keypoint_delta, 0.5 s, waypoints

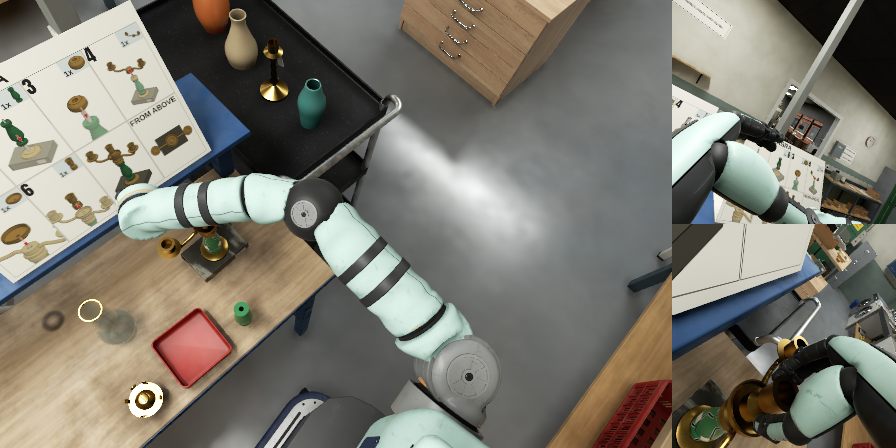R -183 873 400, 0 100 -1, 67 1 74, 33, tips 13 17 105, 20 62 106, 5 62 106. L -347 518 -56, 62 6 78, 75 27 -61, 81, tips 13 10 103, 18 -89 104, 3 -89 105. Base. Camera 1952, 10 91 41, 99 -11 0

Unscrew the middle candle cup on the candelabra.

R499497500496501499504501504t500499500 L501500501500500499500500499 B500500500
